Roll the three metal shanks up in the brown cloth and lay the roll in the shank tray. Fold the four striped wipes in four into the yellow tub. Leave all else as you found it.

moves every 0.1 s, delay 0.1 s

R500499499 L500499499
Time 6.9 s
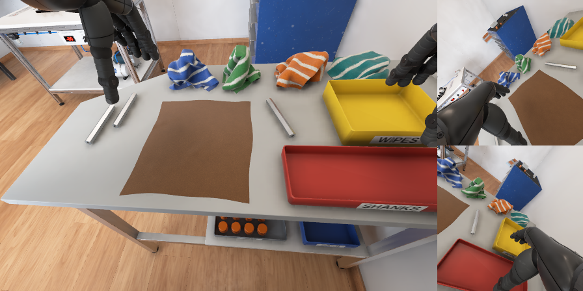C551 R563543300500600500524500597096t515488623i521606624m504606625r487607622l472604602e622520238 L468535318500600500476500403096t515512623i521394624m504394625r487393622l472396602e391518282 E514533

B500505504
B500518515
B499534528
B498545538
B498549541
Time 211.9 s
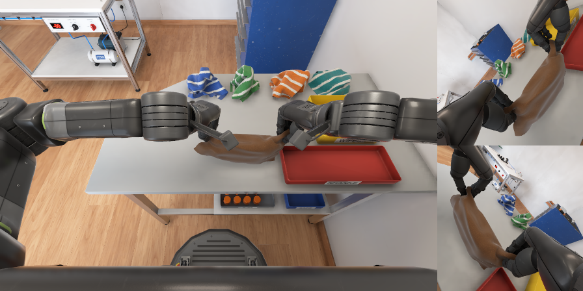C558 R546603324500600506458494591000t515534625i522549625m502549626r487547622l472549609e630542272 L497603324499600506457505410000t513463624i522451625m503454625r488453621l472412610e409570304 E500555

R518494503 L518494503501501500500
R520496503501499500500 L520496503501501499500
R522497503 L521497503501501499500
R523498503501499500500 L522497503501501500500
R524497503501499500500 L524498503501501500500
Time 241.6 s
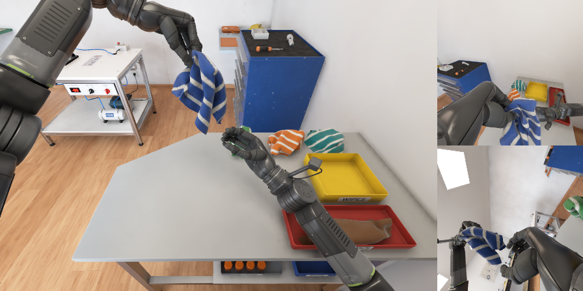C543 R509580343411454500500499600036t515521624i521572625m504572625r487573621l472574609e590624254 L490538361543584468425513435000t513462625i520450626m503449627r487453622l472451609e417544306 E500540

hold
hold
hold
hold
hold
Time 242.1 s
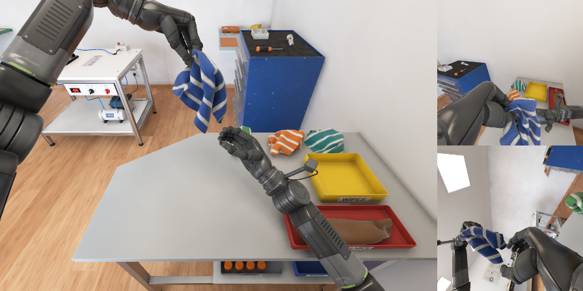C543 R508580343412452501501500600036t515521624i521572625m504572625r487573621l472574609e587626254 L490538361543584468425513435000t513462625i520450626m503449627r487453622l472451609e417544307 E500540

L501499498
hold
hold
hold
hold
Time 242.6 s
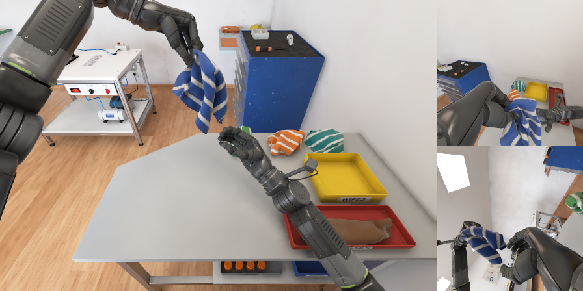C543 R508580343412452501501500600036t515521624i521572625m504572625r487573621l472574609e587625254 L490538361543584468425513435000t513462625i520450626m503449627r487453622l472451609e417544307 E500540

hold
hold
L500499499
hold
hold
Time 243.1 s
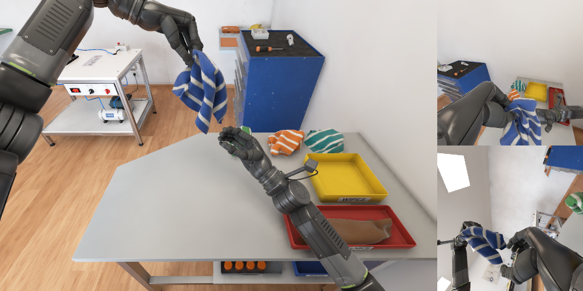C543 R508580343412452501501500600036t515521624i521572625m504572625r487573621l472574609e587625254 L490538361543584468425513435000t513462625i520450626m503449627r487453622l472451609e417544307 E500540

hold
hold
R496497500
R492494501
R488492502
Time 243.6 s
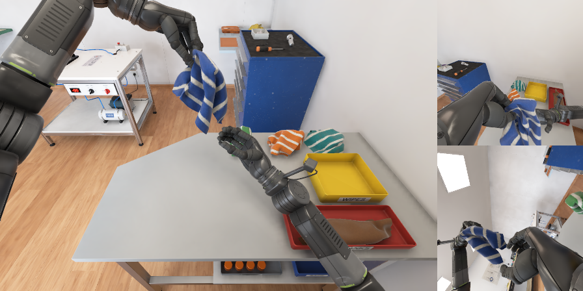C543 R507579344412452501501500600036t515521624i521572625m504572625r487573621l472574609e587625254 L490538361543584468425513435000t513462625i520450626m503449627r487453622l472451609e417544307 E500540

R486491503
R485490503
R486490502
R487491500
R489493499
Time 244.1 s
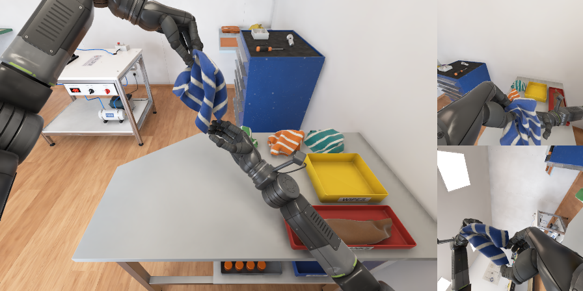C543 R500575345413452501501500600036t515521624i521572625m504572625r487573621l472574609e584624260 L490538361543584468425513435000t513462625i520450626m503449627r487453622l472451609e417544307 E500540

R490493499
R491494499
R493494499
R494496499
hold
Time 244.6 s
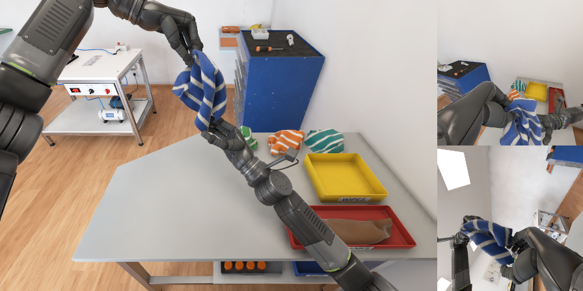C543 R496572345412452501501500600036t515521624i521572625m504572625r487573621l472574609e583623264 L490538361543584468425513435000t513462625i520450626m503449627r487453622l472451609e417544307 E500540

R499498499
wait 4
R501499499
hold
hold
R501499499
hold
hold
Rt500505500i500496500m500496500r500495500l501495500
hold
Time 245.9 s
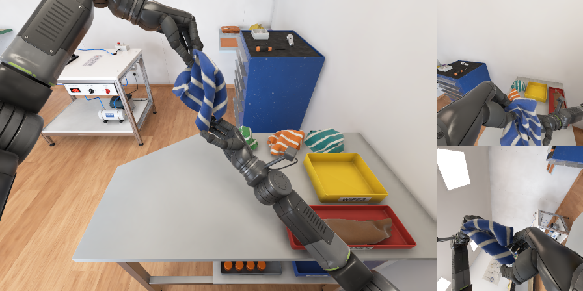C543 R495572345412452501501500600036t515521624i521572625m504572625r487573621l472574609e583623264 L490538361543584468425513435000t513462625i520450626m503449627r487453622l472451609e417544307 E500540

Ri500496500m500496500l500495500
Rt500504500i500496500m500496500r500496500l500495500
Ri500496500m500496500r500496500l500495500
Rt500504500i500496500m500496500r500496500l500495500
Rt500504500i500496500m500495500r500496500l500495500
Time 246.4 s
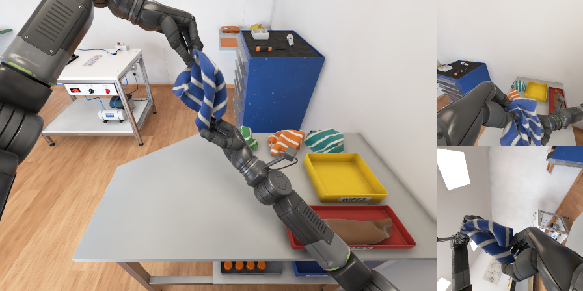C543 R495572345412452501501500600023t515528624i521566625m504566625r487566621l472566609e583623264 L490538361543584468425513435000t513462625i520450626m503449627r487453622l472451609e417544307 E500540

Ri500496500r500496500l500495500
Rt500504500i500495500m500495500r500496500l500495500
Rt500504500i500495500m500495500r500495500l500495500
Rt500504500i500495500m500495500r500495500l500495500
Rt500504500i500495500m500495500r500495500l500494500
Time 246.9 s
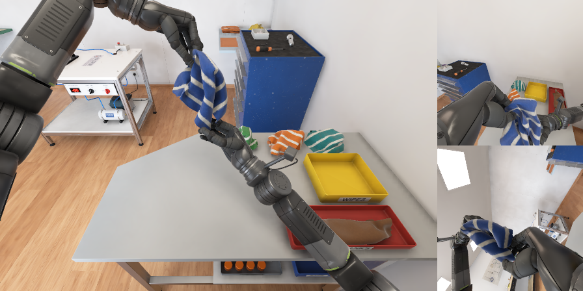C543 R495572345412452501501500600012t515533624i521560625m504560625r487560621l472559609e583623264 L490538361543584468425513435000t513462625i520450626m503449627r487453622l472451609e417544307 E500540

Rt500504500i500495500m500495500r500495500l500494500
Rt500504500i500495500m500495500r500495500l500494500
Rt500504500i500495500m500495500r500495500
Rt499505500i500494499m500495500r500495500
Rt499506500i500494498m500495500r500496500
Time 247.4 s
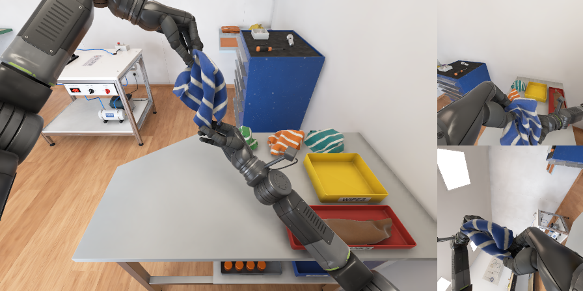C543 R495572345412452501501500600000t516538625i521553626m504552626r487551622l472550610e583623264 L490538361543584468425513435000t513462625i520450626m503449627r487453622l472451609e417544307 E500540

Ri500496498m500498499
Rt501513496i499492498m501495498
Rt502521492i498488496m501493496
Rt503526488i498485494m501491495
Rt503524489m501493496
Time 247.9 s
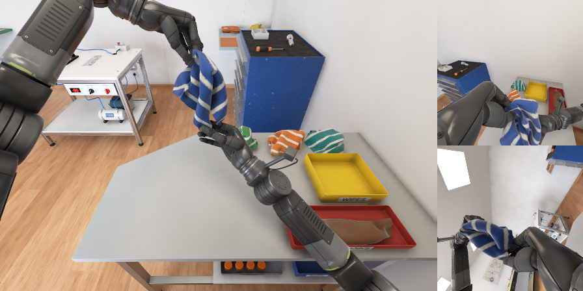C543 R495572345412452501501500600000t515540625i521551626m504549626r487547622l472549609e583623264 L490538361543584468425513435000t513462625i520450626m503449627r487453622l472451609e417544307 E500540

hold
Rt503523490
hold
hold
hold
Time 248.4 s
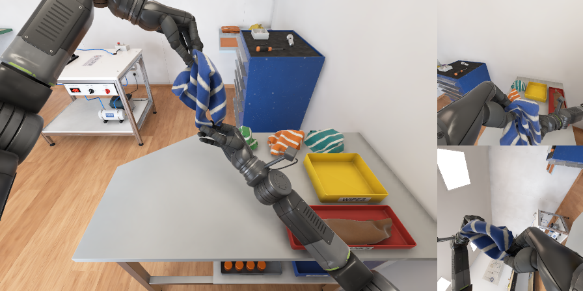C543 R495572345412452501501500600000t515541625i522551626m504547625r487547622l472549609e583623264 L490538361543584468425513435000t513462625i520450626m503449627r487453622l472451609e417544307 E500540

hold
hold
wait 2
R502496499501500497500 L497501498499499499500
R503493499501499494500 L494502497498498498500
R505490499501499490500 L490504497497497497500
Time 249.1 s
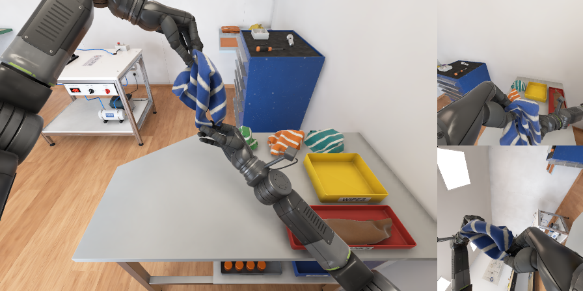C543 R495572345412453501501500600000t515541625i522551626m504547625r487547622l472549609e584622265 L490538361543584467425513435000t513462625i520450626m503449627r487453622l472451609e417544306 E500540

R507488499501499487500 L489505497497496497500
R508486499502499485500 L487507497496494496500
R509485500502498484500 L485507496496494496500
R509485500502498483500 L484507496496494495500
R508485500502499483500 L484507496496494495500
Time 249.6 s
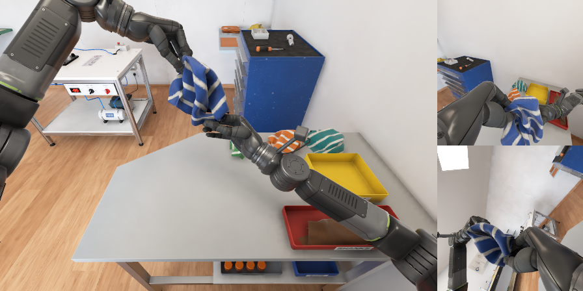C543 R498567345404473498498497600000t515541625i523551626m504547625r487547622l472549609e606598278 L484541360551579466432514428000t513462625i520450626m503449627r487453622l472451609e409550303 E500540

R508486500502500484500e523427515 L485507496496495495500
R507486500502499486500e517432510 L486506496496495496500
R506489499502499488500 L490505497497496497500
R505491499502499491500 L492504498498497498500
R503495499501500495500
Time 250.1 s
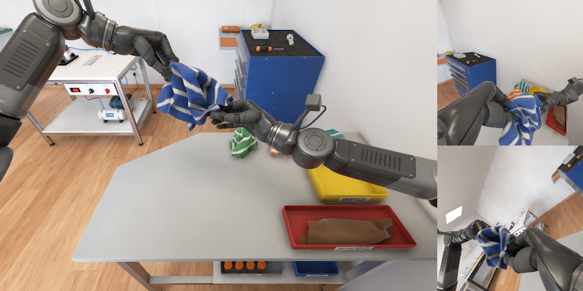C543 R501562346400497496496496600000t515541624i523551626m504547625r487547622l472549609e618564285 L478545359559573466439513422000t512462625i520450626m503449627r487453622l472451609e401556299 E500540

R501497499500500498500
hold
hold
hold
hold
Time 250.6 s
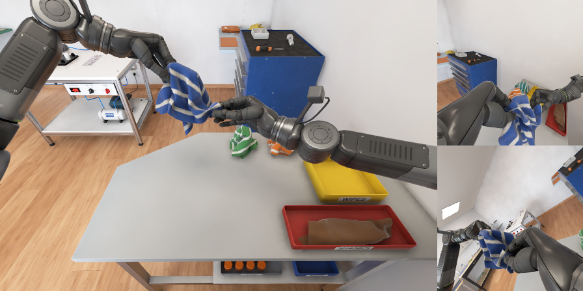C543 R503561346400503496496495600000t515541624i523551626m504547625r487547622l472549609e618558285 L476545359561572467441513421000t512462625i520450626m503449627r487453622l472451609e400556298 E500540

hold
R499499499
hold
hold
hold
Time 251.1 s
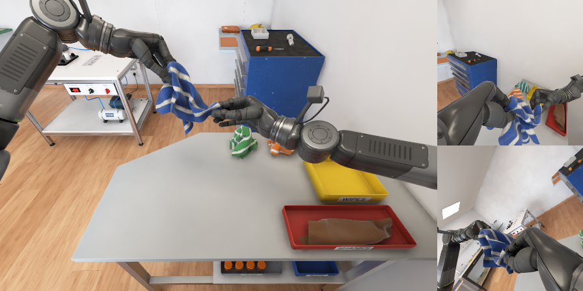C543 R502561346400503496496495600000t515541624i523551626m504547625r487547622l472549609e618558285 L476545359561572467441513421000t512462625i520450626m503449627r487453622l472451609e401556298 E500540

L500499498500499499500
R500498499500500498500 L499500498t504479492i500511496m501506496r500497500l500497500
R501496499500500497500 L497500498499499499500t503495497i501497500m500494499r500492500l498489501
R501494499501499495500e501475500 L495501498499499498500t503512499i501483500m501484499r498475502l499478501
R502494499501499493500e499470500 L493502498498498497500t502518500i501479500m501482499r499477500l500482500
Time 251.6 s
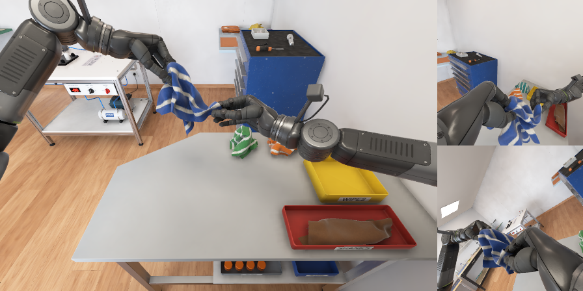C543 R502560346400505496496495600000t515541624i523551626m504547625r487547622l472549609e618555285 L476546359562571467442514420000t513461625i520450626m503449627r487451622l472449609e400557298 E500540

R502492499501499492500e497465500 L492503497498498497500t501519500i500481499m501484499r501484499
R502493499500500491500e497464499 L490504497497497496500t500510500i500491499m500492499l502493499
R504491500501499490500e497461496 L488507496497496495500t500503500e487508490
R506488500501499489500 L484510496496495494500
R508485501502499488500 L479514494495495494500t500499500
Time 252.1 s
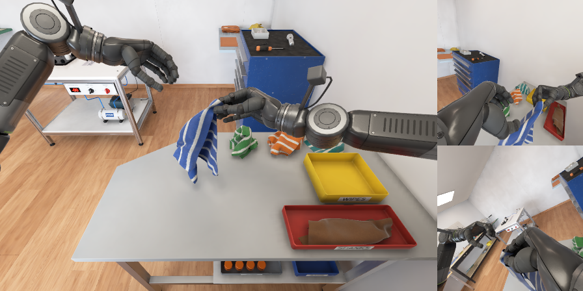C543 R504558346402519494493495600000t515541624i523551626m504547625r487547622l472549609e617538284 L472548358568565467447513417037t515480624i521427625m504428625r487427622l472426610e395560294 E500540

R509485500503498487500 L476520494493494492500
R509484501503498486500 L475522493493493491500
R510484501503498485500 L476526493493492490500
R509485500503499485500e490465487 L481526492493492490500
R509488499503499486500e491473488 L488527492493493490500
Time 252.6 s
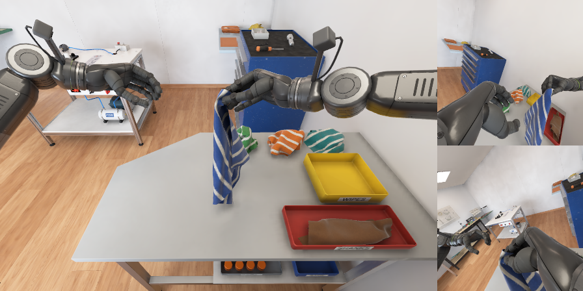C543 R508551347409541493489492599000t515542624i523551626m504548625r487547622l472549609e614518278 L460558355580551469458511410036t515479624i521427625m504428625r487427622l473425609e385570283 E500540

R509490499503499486500e491476489 L494528492493493490500
R508492499502499486500e491479491 L498531493493494490500
R507492500502500485500e490480492 L499534492493493489500
R507494499502500485500e491483493 L500538491493493489500
R506494499503500486500e492487494 L500538491493493489500
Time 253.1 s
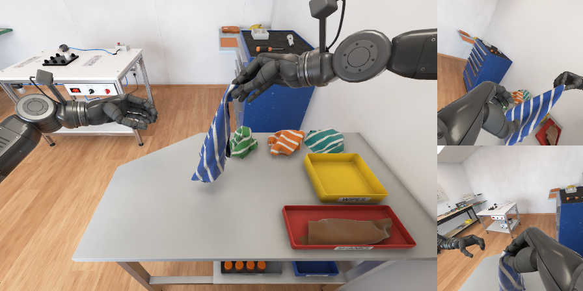C543 R513548347422563494486492599000t514542624i523551626m504548625r487547622l472549609e610506273 L457573352591532475472505404036t515479624i521427625m504428625r487427622l473425609e380580270 E500540

R505494498503500487500e493489496 L500534492494494489500
R504496499502500489500 L501529493495496491500
R503496499501500492500 L501522494497497493500
R502498499501500494500e497497500 L502516496498498495500
R501498499501500496500 L503510497499500496500
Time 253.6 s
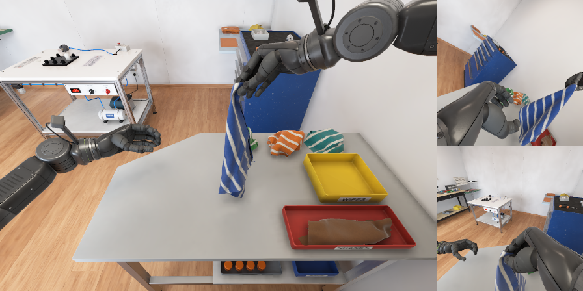C543 R516547347437578496484491598000t514542624i523551626m504548625r487547622l472549609e606501271 L457589349597514481481500402036t515479624i521427625m504428625r487427622l473425609e380590261 E500540

L504505498
R501499499500500499500e500502501 L504504498500500498500
R501499498500500499500e501503501
Re501502501 L502500499
hold
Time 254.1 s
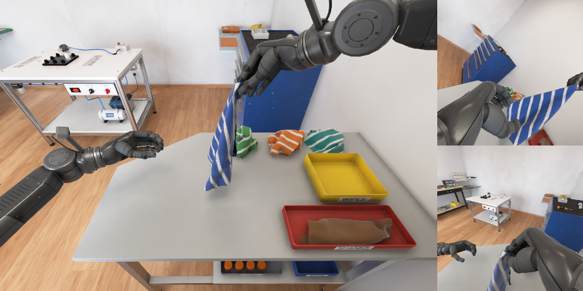C543 R516546347441581497484492598000t514542624i523551626m504548625r487547622l472549609e606501271 L458592348598509482482500402036t515479624i521427625m504428625r487427622l473425609e381593260 E500540

hold
hold
hold
hold
R501499500
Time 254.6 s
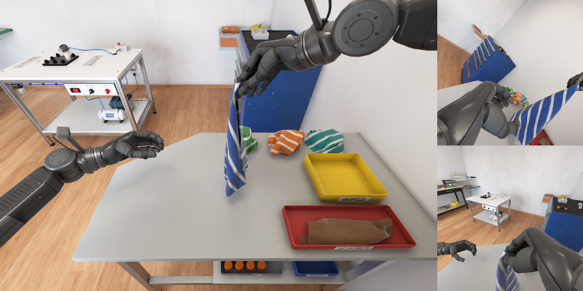C543 R516546347441581497483491598000t514542624i523551626m504548625r487547622l472549609e606501271 L458592349598509482482500402036t515479624i521427625m504428625r487427622l473425609e382593260 E500540

R502500500
hold
hold
hold
hold
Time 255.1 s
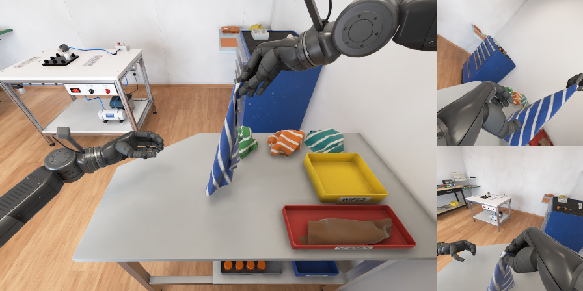C543 R516547347441581497483491598000t514542624i523551626m504548625r487547622l472549609e607501272 L458592349598509482482500402036t515479624i521427625m504428625r487427622l473425609e382593260 E500540

hold
hold
hold
hold
hold
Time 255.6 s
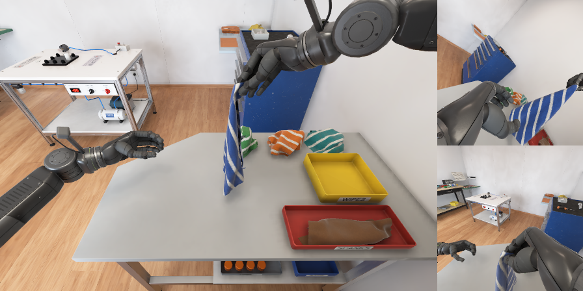C543 R516547347441581497483491598000t514542624i523551626m504548625r487547622l472549609e607501272 L458592349598509482482500402036t515479624i521427625m504428625r487427622l473425609e382593260 E500540

hold
hold
hold
hold
hold
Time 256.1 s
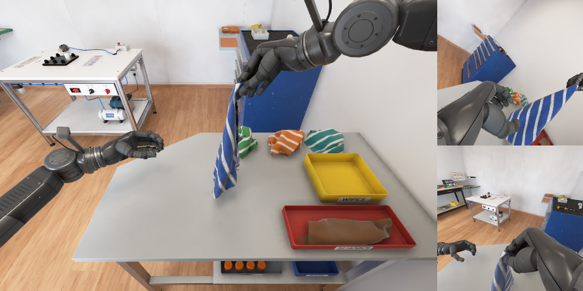C543 R516547347441581497483491598000t514542624i523551626m504548625r487547622l472549609e607501272 L458592349598509482482500402036t515479624i521427625m504428625r487427622l473425609e382593260 E500540

hold
hold
hold
hold
hold
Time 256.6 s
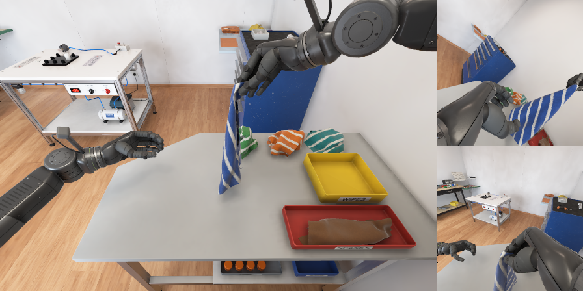C543 R516547347441581497483491598000t514542624i523551626m504548625r487547622l472549609e607501272 L458592349598509482482500402036t515479624i521427625m504428625r487427622l473425609e382593260 E500540

hold
hold
hold
hold
hold
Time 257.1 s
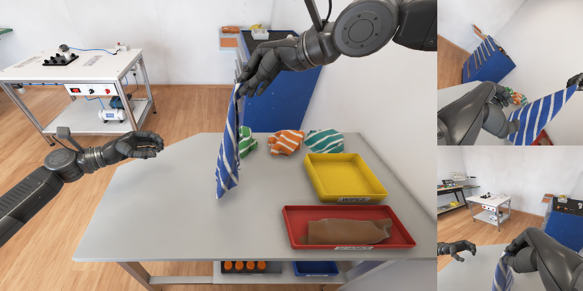C543 R516547347441581497483491598000t514542624i523551626m504548625r487547622l472549609e607501272 L458592349598509482482500402036t515479624i521427625m504428625r487427622l473425609e382593260 E500540

hold
hold
hold
hold
hold
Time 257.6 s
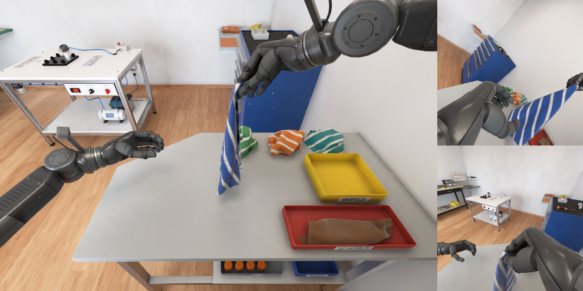C543 R516547347441581497483491598000t514542624i523551626m504548625r487547622l472549609e607501272 L458592349598509482482500402036t515479624i521427625m504428625r487427622l473425609e382593260 E500540

hold
hold
hold
hold
hold
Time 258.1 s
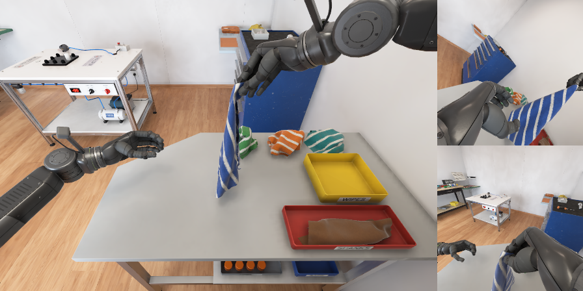C543 R516547347441581497483491598000t514542624i523551626m504548625r487547622l472549609e607501272 L458592349598509482482500402036t515479624i521427625m504428625r487427622l473425609e382593260 E500540

hold
hold
hold
hold
hold
